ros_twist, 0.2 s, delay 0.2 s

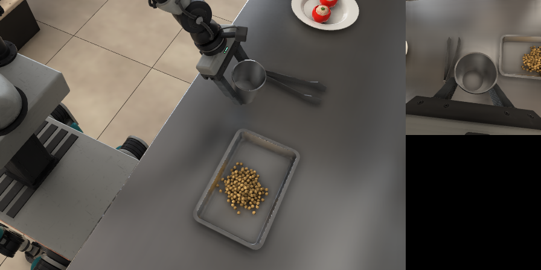R 504 369 87, 45 20 -87, 0 -98 -22, 76. Camera 680 -225 854, -23 46 -86, 89 46 1

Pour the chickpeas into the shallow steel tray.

twist: {linear: {x: -0.013, y: 0.022, z: -0.099}, angular: {x: -0.18, y: -0.13, z: 0.06}}
gripper: {position: 0.067}
